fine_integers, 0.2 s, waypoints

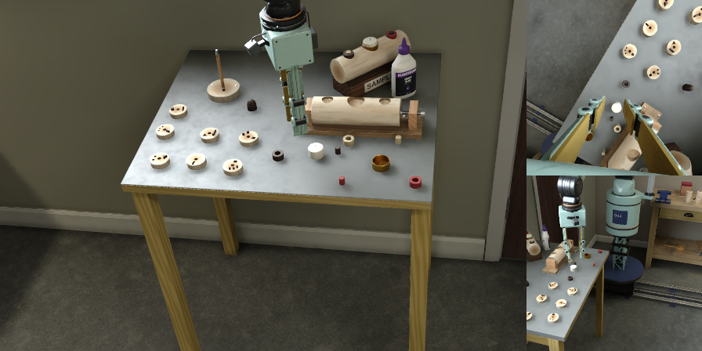R 947 -72 130, -1 1 -100, 41 -91 -1, 46. Camera 636 1213 1109, 23 -72 -65, -97 -20 -12
94745,-7230,12960,-30607,-6606,187,4641

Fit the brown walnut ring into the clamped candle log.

94995,-7429,12460,-30708,-6730,35,4640
